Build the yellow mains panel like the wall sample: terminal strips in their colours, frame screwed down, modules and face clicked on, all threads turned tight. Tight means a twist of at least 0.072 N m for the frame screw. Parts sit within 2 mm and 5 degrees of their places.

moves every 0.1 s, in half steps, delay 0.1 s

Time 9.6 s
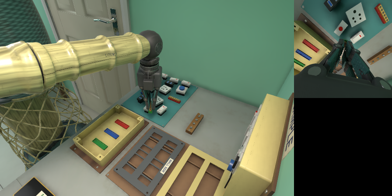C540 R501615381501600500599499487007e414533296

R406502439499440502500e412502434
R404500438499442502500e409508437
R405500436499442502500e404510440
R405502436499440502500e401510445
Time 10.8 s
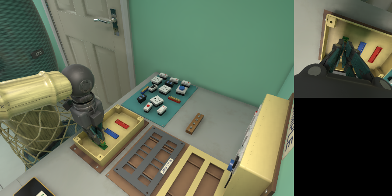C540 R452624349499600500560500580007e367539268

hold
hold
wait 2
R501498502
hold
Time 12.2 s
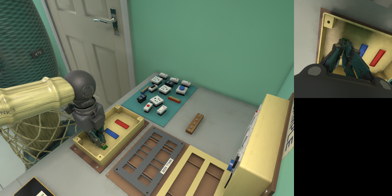C540 R452628349500600500559500580007e368542268

hold
hold
R500500500500500500510
hold
hold
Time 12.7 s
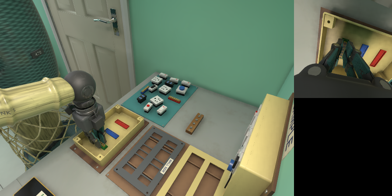C540 R452628349500600500559500580018e368542268

hold
R499492502
R499476502
R503458505
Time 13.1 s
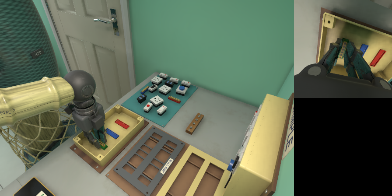C540 R452627349500600500559500580017e368541268

R508446508e501480502
R529454524e530484512
R558476546e573484529
R579496562e601490543
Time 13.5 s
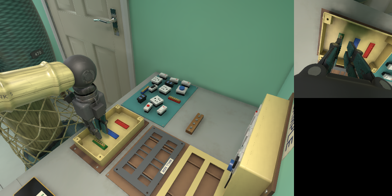C540 R456618353500600500559500580017e370537269

R586500568e601492547
R583498569e600494553
R582498567e595500556
R586500568e592502559
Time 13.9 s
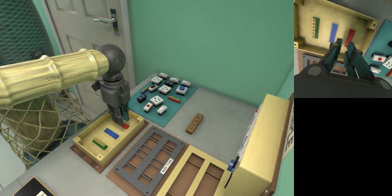C540 R474617367499600500559501581017e391535280

R586502568e587500562
R583500569e582500565
R584498567e579502568
R586500568e575506569
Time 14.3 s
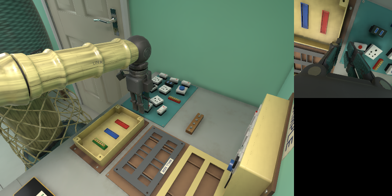C540 R493618382499600500559501580017e411535293

R586500568e572508572
R584500567499502498500e569510576
R584500567e564506579
R584500567e560508580
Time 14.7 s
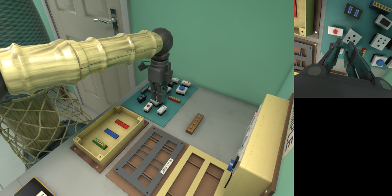C540 R511618396499600499560501580017e427537309

R581500562e554512578
R562508547e542516562
R533524525
R511526505
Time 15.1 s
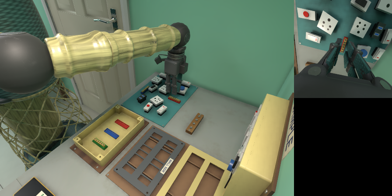C540 R525618407499600499560501580017e440540326

R501514496
hold
R500498500501500498500
hold
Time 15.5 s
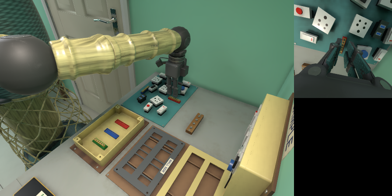C540 R526622408500600499560501580017e441541327

R500504500
R498512499
R498520499
R498528499
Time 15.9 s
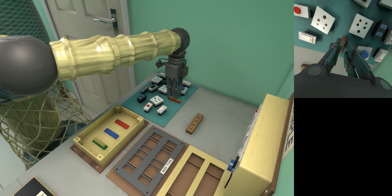C540 R526624408500600500560500580017e440542327

R500528500
R500524500e502518501
R500516500
hold
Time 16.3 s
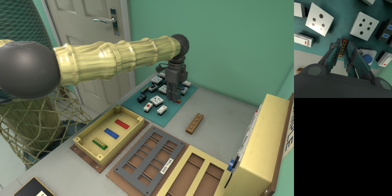C540 R526629408500600500560500580017e441544328

hold
R499498502500500500483
R500500500
hold
hold
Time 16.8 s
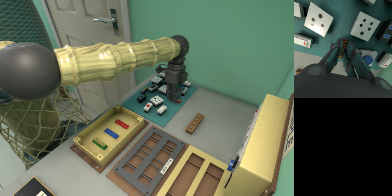C540 R526630408500600500560500580007e441545327

hold
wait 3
R498500499
hold
hold
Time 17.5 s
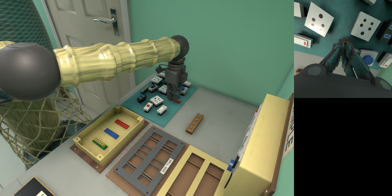C540 R526630408500600500560500580007e441545327

hold
R499486502
R499468502
R498448499e495478495
R492440498e490472489
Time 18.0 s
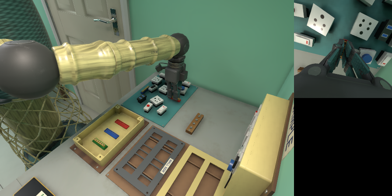C540 R526626408500600500560500580007e441543327

R475446485e482472475
R454458471
R431478457
R418492448e445486426
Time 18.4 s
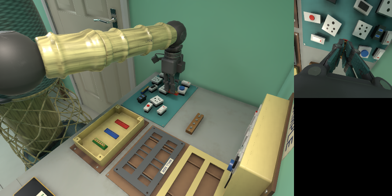C540 R522616406500600500560500580007e436537321

R413500444e440496422
R411502444e435498423
R409502443e434494429
R409502443e431492432
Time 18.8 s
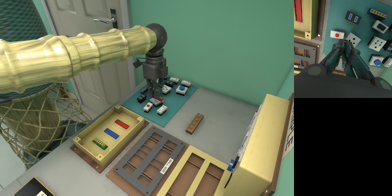C540 R503614393501600500560499580007e423535305

R409500443e426494433
R411500444e425498437
R411502444e421500438
R417506447e427502448
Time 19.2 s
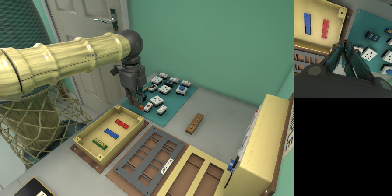C540 R483614381501600500560499580007e407533290

R438526461e446514461
R464546478e476524481
R486550492e494522492
R497538497e504518501
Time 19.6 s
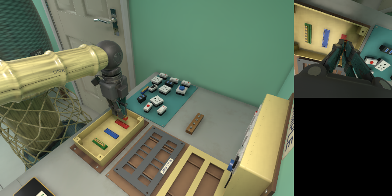C540 R470618373501600500560500580007e395536282

R500520500
hold
hold
hold
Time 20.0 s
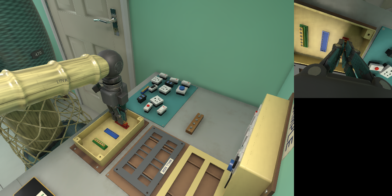C540 R469625372500600500560500580007e396538281

R500504500500498500500
R502508501
R501512502
R501512502
R500512500
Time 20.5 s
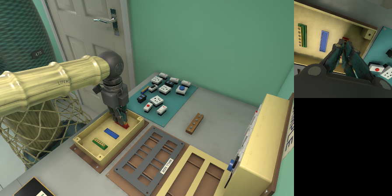C540 R469626372500600500559500581007e396539282

R500512500
hold
hold
R499504502500500500510
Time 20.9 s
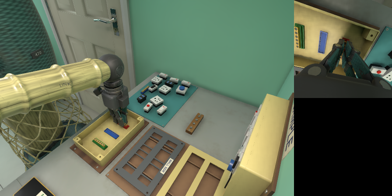C540 R470628372500600500559500581007e396540282

hold
hold
hold
R500496500
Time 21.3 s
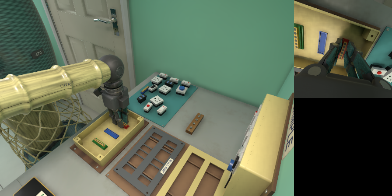C540 R470629372500600500559500581017e397540282

R500482500
R501466502e496488499
R504450509e499482502
R507446520e512478511
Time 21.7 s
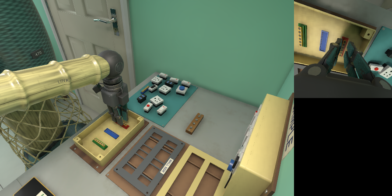C540 R470624373500600500559500580017e396538282

R519462553e540480529
R532488585500500500540e571488552
R537500603500502500540e588494568
R537500605500502500540e585496572
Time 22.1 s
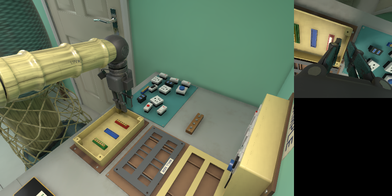C540 R475618386500600500559500580029e404535288

R537500603e582502575
R537500603e577500578
R537500603500502500500e573502579
R537500603e568506580
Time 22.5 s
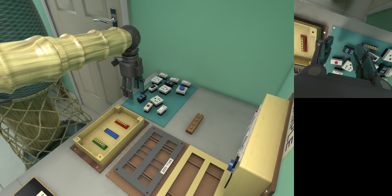C540 R483618408500600499560501580060e422534304

R536500598e562506580
R532504591e553504576
R520518557501502498500e533512548
R509528521
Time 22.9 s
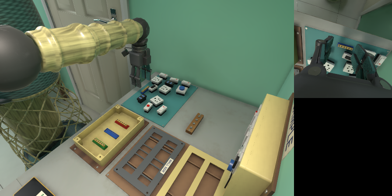C540 R490618427499600499561501579060e436535322

R502520501
R501506498
hold
hold
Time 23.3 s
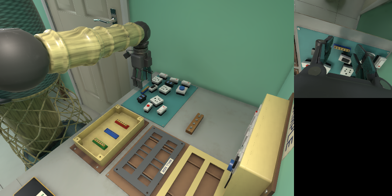C540 R491622430500600500561500579060e438537325

R498508499500498500500
R498516501
R499524502
R500528500e502522499
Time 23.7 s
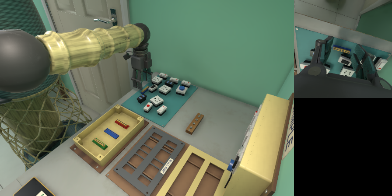C540 R491624430500600500561500579060e439538325

R500526500e501520496
R500520500
R499510502
hold
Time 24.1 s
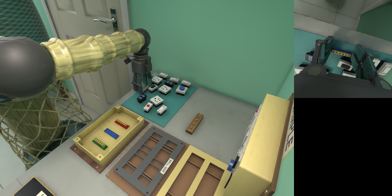C540 R491629430500600500561500579060e439541325

R500500500
R500500500500500500460
R500500500500500500460
R500500500500500500460
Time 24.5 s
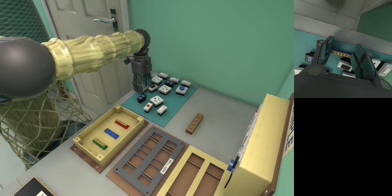C540 R491629430500600500561500579053e439541325

R500500500500500500490
R500500500500500500490
R500500500500500500490
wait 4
R500484500
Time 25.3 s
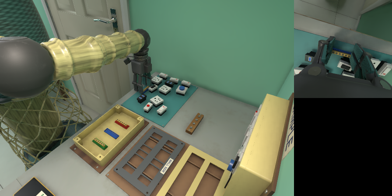C540 R491629430500600500561500579053e439541325

R500466500
R498446499e493476494
R495438495500502500500e488472489
R488446468500520500500e475470469
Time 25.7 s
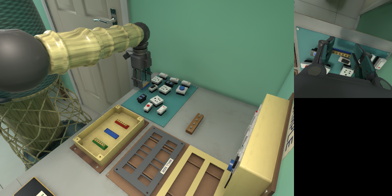C540 R490621429500600500561500579053e438538325

R476464440500542500500e459476444
R466484415502558501500e446480430
R462494401500566500500e436484421
R460498399499568502500e430488420
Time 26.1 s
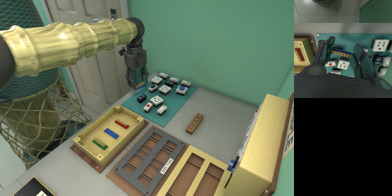C540 R486615418501600500580499560053e430532314

R460500401499568502500e429496424
R460500399499568502500e424494427
R458502398500568500500e419494429
R460500399500568500500e416496433
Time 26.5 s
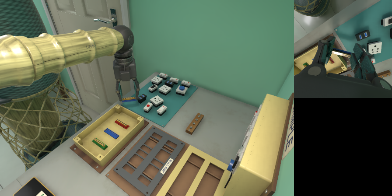C540 R476615393500600500600500506053e414530297

R460500399499568502500e413498436
R460500401499568502500e410500440
R463504406498564501500e417506447
R472524431498548501500
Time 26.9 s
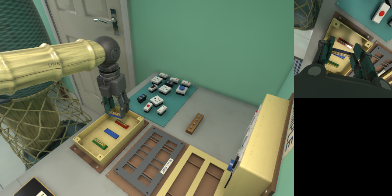C540 R468615374500600501592500462053e394530282

R484544459498528499500
R494548484498512499500
R499540496
R502520501
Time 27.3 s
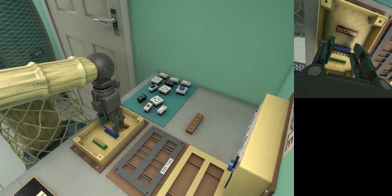C540 R464623363500600500580500440053e386533277

R499506502
R499500502e499508498
hold
hold
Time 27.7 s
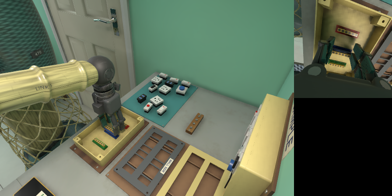C540 R464625363500600500580500440053e386535277

R500502500
R499506502
R502510501
R502512501
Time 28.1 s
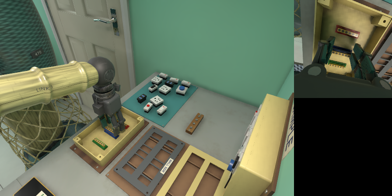C540 R464626363500600500580500440053e387535277

R500512500
R499510502
R499506502
R500504500
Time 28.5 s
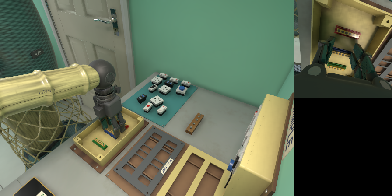C540 R464628363500600500580499440053e387536277

hold
hold
R500502500500500500510
hold
hold
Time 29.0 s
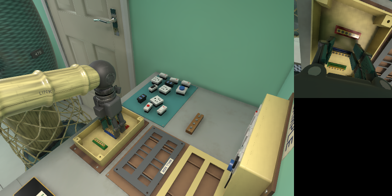C540 R464628363500600500580500440053e387536277

hold
R500490500
R500474500
R502454501e490482497
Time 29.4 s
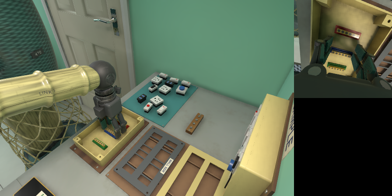C540 R464628363500600500580500440063e387536277

R505438497e490478499
R522446479492500506469e506472508
R550470451482500514500e539472527
R569492433474500520500e558476538
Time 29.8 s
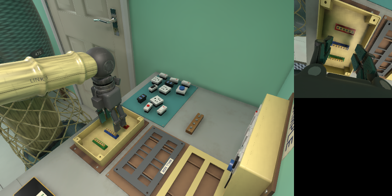C540 R466617361499600498580500440058e386531277

R578498423472500522500e565476544
R578496421472500520500e570482549
R578496421470500519500e569488551
R575506425472500520500e571498553
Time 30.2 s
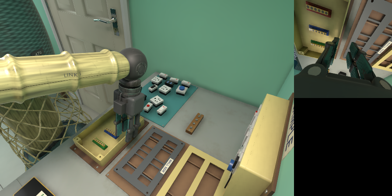C540 R480616347486597482580501440032e399527286

R567518435475500516500e567504552
R547528452480500511500e552512540
R523536477e528518520
R505532495
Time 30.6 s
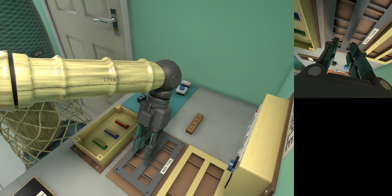C540 R495618332473590465580501440032e412528296

R500516500
hold
hold
hold
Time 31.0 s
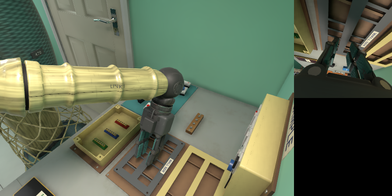C540 R496623330472588463580500440032e414529297

R499510502
R499520502500498500500
R501524502
R499520502
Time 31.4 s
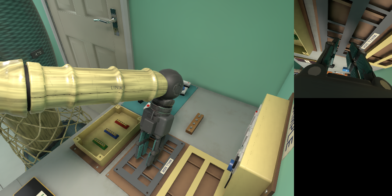C540 R496625330472589463580500440032e414530297

R499512502
hold
hold
R500500500500500500480
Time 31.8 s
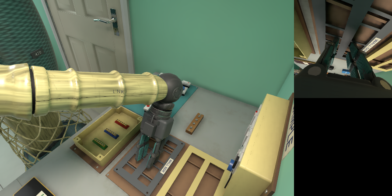C540 R496628331472588463580500441032e415531298

hold
hold
hold
hold
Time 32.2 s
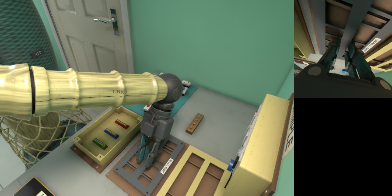C540 R496628330472588463580500441022e415531298

hold
R499482502e497498497
R499462502e493488496
R498444501e490474497
R490436508e486466496
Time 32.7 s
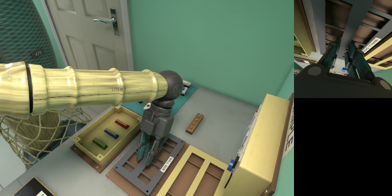C540 R497626331472588463580500441022e414530297

R467452524e480470491
R442476539e477480486
R428492547e475486483
R425498551e479488486
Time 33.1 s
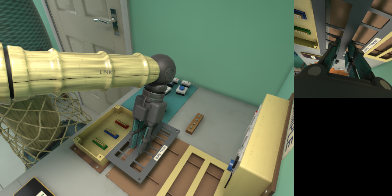C540 R490615335473589462581499441022e410524295

R422500552e481492487
R422500552499502502500e483496487
R423502550e486496490
R428504547e489496493
